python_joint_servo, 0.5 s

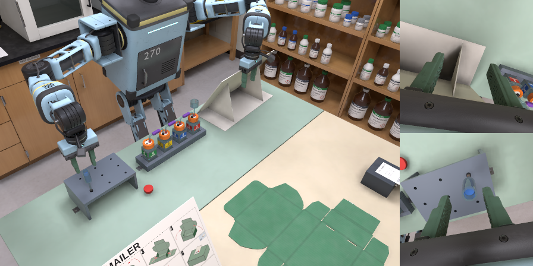R joints 104 77 -87 74 89 -94 3, 437 -611 232, 1 0 -100, -10 -100 0, 46. L joints 120 32 -104 92 -76 84 -116, 503 160 262, 0 0 -100, 12 -99 0, 62. Torso joints 494. Base. Camera 1244 -887 1044, -53 54 -65, 70 71 2
right.servo_j([1.818, 1.338, -1.511, 1.299, 1.556, -1.635, 0.060])
right.gripper.move(0.046)
left.servo_j([2.094, 0.555, -1.824, 1.602, -1.330, 1.465, -2.016])
left.gripper.move(0.062)
torso.move(0.494)
base.move(0.000, 0.000, 0.000)

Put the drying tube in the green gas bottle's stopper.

right.servo_j([1.798, 1.350, -1.515, 1.316, 1.558, -1.612, 0.065])
